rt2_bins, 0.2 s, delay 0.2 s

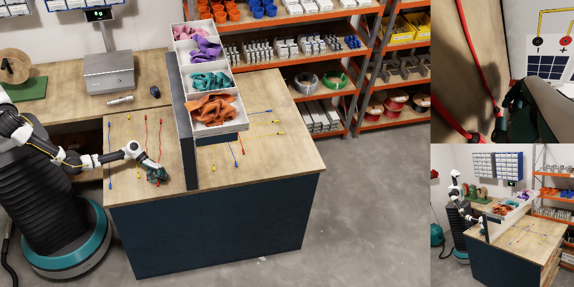R 476 -575 11, -38 -63 -68, 82 -57 7, 8, tips 18 31 107, 18 63 108, 6 44 74, -10 40 66, -21 39 60. Base. Camera -52 -1787 1691, 41 54 -73, 78 -62 -3

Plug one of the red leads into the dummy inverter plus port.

0 128 128 126 128 128 128 233 128 128 128 128 128 128 128 128 128 128 128 128 128 128 128 128 128 128
